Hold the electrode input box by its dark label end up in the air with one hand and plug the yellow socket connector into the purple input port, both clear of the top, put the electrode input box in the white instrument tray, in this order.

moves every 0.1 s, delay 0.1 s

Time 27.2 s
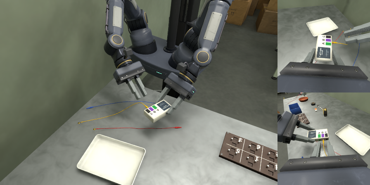C541 R501630401548557433419500442020e475563509 L524642389440564453438500579055e584547465

R464479533 L476501482499493500500
R462480533 L466502474500490500500
R462481533 L461502470500488500500
R463480533 L459502468500487500500
R465481532 L460501468499487500500
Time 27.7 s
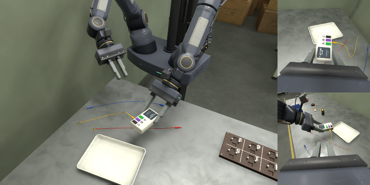C541 R482620417548557433419500442020e467555525 L506644374450565442424500565055e569551457

R467482530 L459501467499486501500
R473486525 L459501467499486501500
R485492514 L462506468499487500500
L465512470499487500500
L470520476499488500500
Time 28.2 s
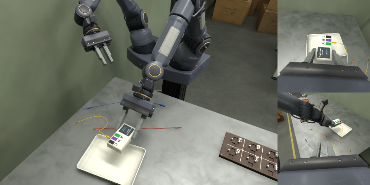C541 R472616425548557433419500442020e465552534 L486649358465564432411500546055e545563450

R501499501 L478522483499491500500
L489514491499495500500
hold
hold
L501499501
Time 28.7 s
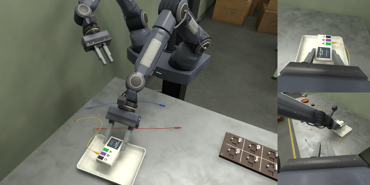C541 R473616425548557434419500442020e465552534 L482654354470564429408501540055e535570449

hold
hold
hold
hold
hold
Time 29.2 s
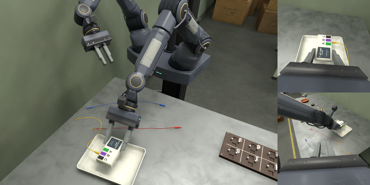C541 R472616425548557434419500442020e465552534 L482654354470564429408501540055e535570449

L501499500
R501500500 L502499500
L502499500
hold
hold
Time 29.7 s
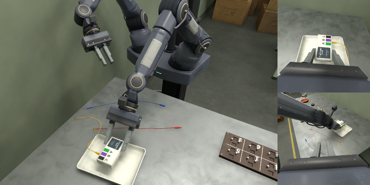C541 R473616425548557434419500442020e465552534 L482654354470564429408501540055e535571449

hold
hold
hold
L500509501
L500517501
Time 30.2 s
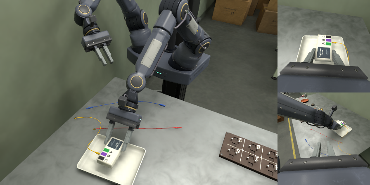C541 R473616425548557434419500442020e465552534 L482655354469564429408500540055e534571449

L501519501
L501514501
L501509501
L500506501
hold
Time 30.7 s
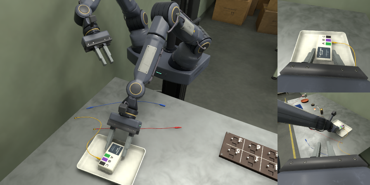C541 R473616425548557434419500442020e465552534 L482663354470564429408501540055e528576450

hold
L501500501
hold
hold
hold
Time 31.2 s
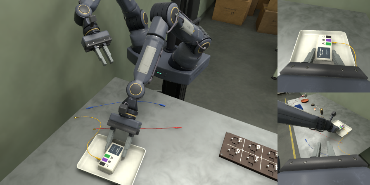C541 R473616425548557434419500442020e465552534 L482663354469564429408500540055e527576450

L501500501500500500517
hold
hold
hold
L500498501
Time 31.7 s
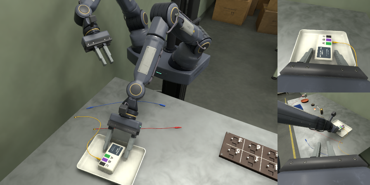C541 R473616425548557434419500442020e465552534 L482663354469564429408500540072e527576450

L501489503
L503476505
L506465512
L509460519
L510461525
